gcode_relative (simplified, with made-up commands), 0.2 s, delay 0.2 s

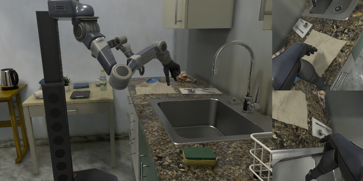R 548 -195 1028, 18 -18 -97, 70 71 0, 72, tips 15 -12 123, 15 105 124, 6 44 74, -10 40 66, -21 39 60. L 396 119 1032, -7 5 -100, -81 58 9, 96, tips 15 12 123, 21 -106 124, 4 -106 125, -13 -107 122, -28 -104 102. Base. Camera 33 -1357 1334, 24 93 -27, 97 -25 -1

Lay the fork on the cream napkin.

T1 G91 G1 X0.2 Y0.4 Z0.0 A0.0 B0.0 C0.0 S71.7
T2 G91 G1 X0.2 Y0.4 Z-0.1
M100 (base) 24.3 23.6 5.3
